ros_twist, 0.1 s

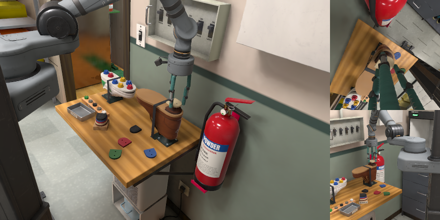R 449 -396 230, 0 1 -100, -72 -69 -1, 55. Base. Camera -400 -536 729, 82 17 -54, 26 -96 9

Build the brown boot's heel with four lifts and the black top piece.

twist: {linear: {x: 0.006, y: -0.002, z: -0.055}, angular: {x: 0.00, y: 0.00, z: 0.00}}
gripper: {position: 0.016}
cmd_vel: {linear: {x: 0.000, y: 0.000}, angular: {z: 0.00}}
